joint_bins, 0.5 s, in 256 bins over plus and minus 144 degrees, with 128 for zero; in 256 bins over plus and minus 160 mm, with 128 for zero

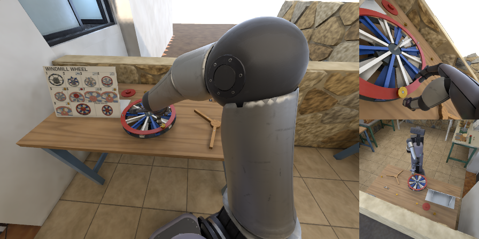R joints 157 1 13 110 -62 -35 92, 519 -135 133, 0 0 -100, 84 -55 0, 48, tips 13 9 105, 20 69 105, 6 69 105, -8 34 55. Torso joints 685. Base. Head -26 46. Camera 119 -35 540, 63 -30 -71, -43 -90 0

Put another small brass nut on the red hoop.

128 128 128 128 128 128 128 152 128 128 128 128 128 128 128 128 128 128 128 128 128 203 112 128 128 128
